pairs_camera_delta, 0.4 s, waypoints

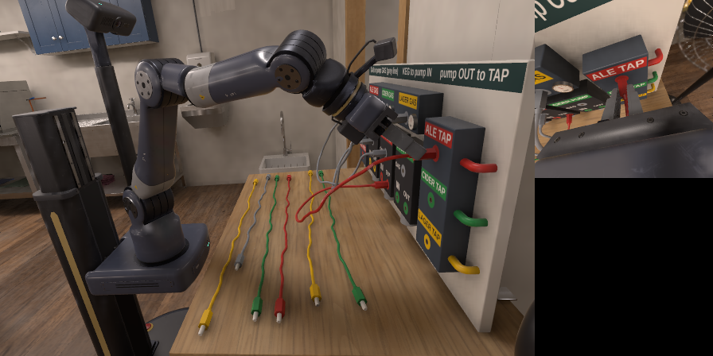R 228 -46 467, 82 55 13, -9 35 -93, 15. Base. Camera 404, -10 -94 -34

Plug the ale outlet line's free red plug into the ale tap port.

position x=+15 y=-2 z=-2 rotation rx=-0.1 ry=+0.4 rz=-0.6 grip=-15 | base forward=+0 left=+0 turn_left=+0.0
